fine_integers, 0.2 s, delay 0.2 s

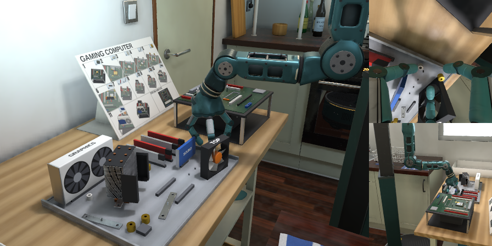R 349 -77 46, -12 12 -99, -84 52 16, 57, tips 0 -37 143, 32 18 143, -32 18 143. Base. Camera 431 759 488, 0 -91 -41, -100 0 0
34859,-7698,4554,15024,-26950,-2499,5706,0,-3706,14305,3202,1849,14254,-3157,1823,14284,0,0,0

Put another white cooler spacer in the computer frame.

36076,-8175,4755,10574,-29351,-825,3087,0,-2606,13705,1932,1135,13665,-1895,1113,13693,13,0,2
